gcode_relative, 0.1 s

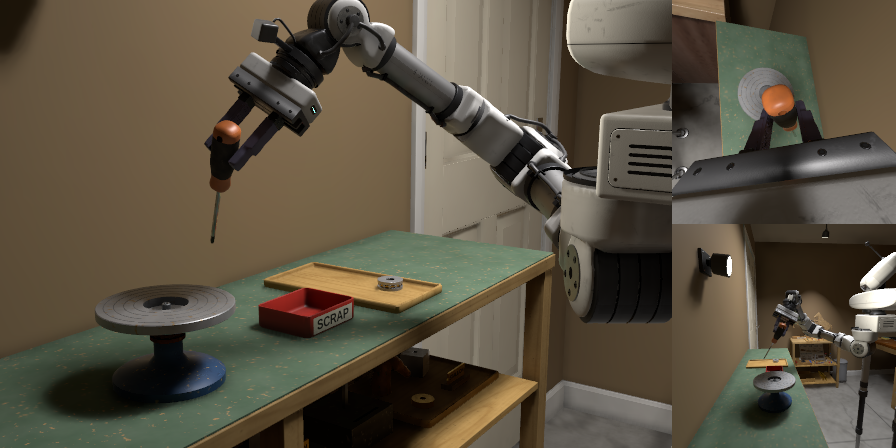R 700 126 284, 32 62 -72, 88 7 46, 33. Base. Camera -30 855 405, 60 -78 -21, -79 -61 -1

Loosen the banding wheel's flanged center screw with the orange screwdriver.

G91 G1 X3.1 Y9.5 Z3.5 A2.3 B2.5 C-1.8 S19.9
